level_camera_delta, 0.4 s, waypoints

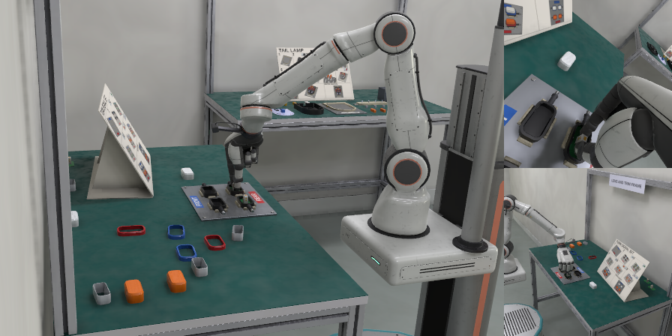R -23 620 1761, 2 100 -1, -26 2 97, 2, tips 21 48 176, 23 78 179, 9 64 89, -14 60 80, -31 59 72. Base. Camera 1459, 1 31 95, 100 -4 0

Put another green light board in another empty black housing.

R501502500500500500498t501506499i502493498m500500500r500500500l501500500 B500500500
